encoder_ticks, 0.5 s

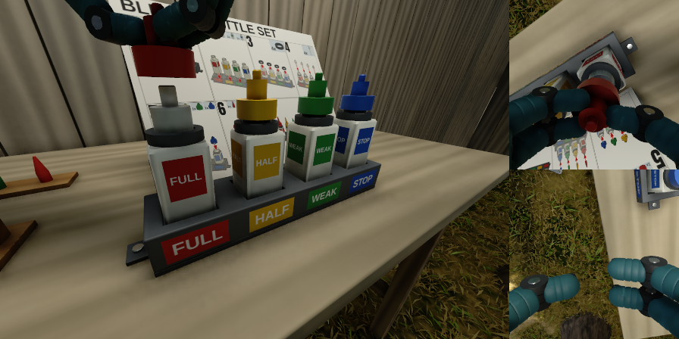R joints 106 91 -40 125 122 -109 49, 358 -260 254, 1 1 -100, 94 34 1, 20, tips 0 -19 129, 12 18 131, -12 18 131. L joints 151 62 -101 130 -59 66 172, 339 63 171, -2 -8 -100, 10 99 -8, 10, tips 0 16 129, 12 -11 131, -12 -12 131. Torso joints 389. Base. Head 0 25. Camera 188 0 147, 91 0 -42, 0 -100 0
3258,3078,1588,3474,3431,804,2607,20,0,-19,129,12,18,131,-12,18,131,3772,2757,895,3524,1377,2795,4004,10,0,16,129,12,-11,131,-12,-12,131,389,0,0,2048,2048,2327

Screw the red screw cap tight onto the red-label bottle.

3259,3077,1588,3474,3431,803,2608,20,0,-19,130,12,18,131,-12,18,131,3741,2769,881,3544,1343,2761,4005,0,0,5,122,12,0,125,-12,-2,125,389,0,0,2048,2047,2327
